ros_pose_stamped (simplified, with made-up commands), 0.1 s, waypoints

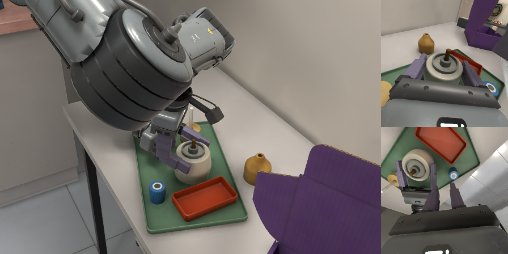R 280 -108 137, -10 9 -99, -25 -97 -6, 28. L 344 -46 63, 86 -46 -23, -48 -88 0, 84. Base. Camera 319 -773 704, 1 79 -61, 100 1 4
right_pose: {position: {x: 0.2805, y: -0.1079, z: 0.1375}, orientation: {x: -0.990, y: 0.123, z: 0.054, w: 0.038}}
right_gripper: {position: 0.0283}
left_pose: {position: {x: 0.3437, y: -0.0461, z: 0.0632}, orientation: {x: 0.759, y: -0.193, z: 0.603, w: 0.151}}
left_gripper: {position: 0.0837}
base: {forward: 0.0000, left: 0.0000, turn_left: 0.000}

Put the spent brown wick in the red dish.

right_pose: {position: {x: 0.2947, y: -0.0902, z: 0.1511}, orientation: {x: -0.977, y: 0.190, z: 0.086, w: 0.048}}
left_pose: {position: {x: 0.3440, y: -0.0461, z: 0.0631}, orientation: {x: 0.759, y: -0.195, z: 0.602, w: 0.150}}
left_gripper: {position: 0.0710}
base: {forward: 0.0002, left: -0.0001, turn_left: 0.001}
